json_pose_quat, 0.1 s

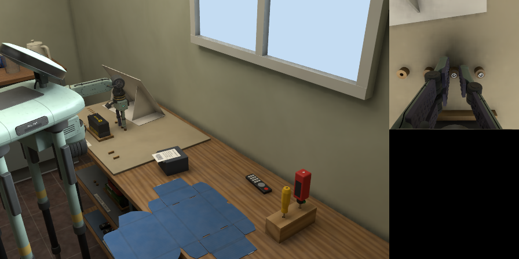R 676 188 40, 0 0 -100, -29 -96 0, 14. Base. Camera -576 -1372 980, 69 57 -45, 62 -78 -3
{"arm": {"position": [0.676, 0.188, 0.040], "rotation": [0.000, -0.989, 0.148, 0.000], "gripper": 0.014}, "base": [0.000, 0.000, 0.000]}

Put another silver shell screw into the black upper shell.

{"arm": {"position": [0.676, 0.187, 0.040], "gripper": 0.006}}
